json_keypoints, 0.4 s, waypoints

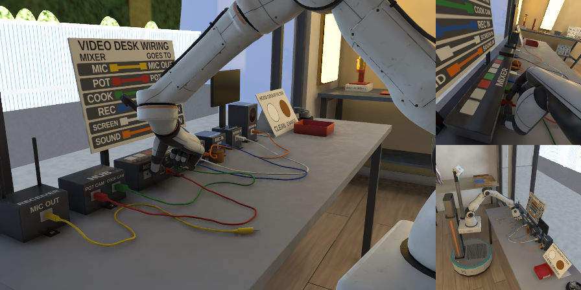R 772 9 35, 44 -1 -90, 8 -100 5, 3, tips 22 47 155, 27 78 158, 9 64 89, -14 61 79, -31 59 72. Base. Camera -19 665 372, 65 -72 -25, -74 -67 0
{"arm": {"points": [719.6, 10.4, 143.2, 770.9, 20.2, 34.6, 772.7, -2.3, 35.8], "thumb": [22.3, 46.9, 154.5], "index": [26.6, 77.5, 158.4], "middle": [9.4, 64.2, 88.7], "ring": [-14.4, 61.0, 79.4], "little": [-31.2, 59.4, 72.2]}, "base": [0.0, 0.0, 0.000]}

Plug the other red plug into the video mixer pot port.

{"arm": {"points": [719.4, 13.5, 142.6, 770.2, 24.4, 33.6, 772.1, -1.4, 35.0], "thumb": [22.3, 44.3, 154.8], "index": [26.3, 78.9, 158.7], "middle": [9.5, 63.7, 89.3], "ring": [-14.6, 61.4, 78.9], "little": [-30.5, 58.9, 72.5]}, "base": [-0.5, 0.8, 0.000]}
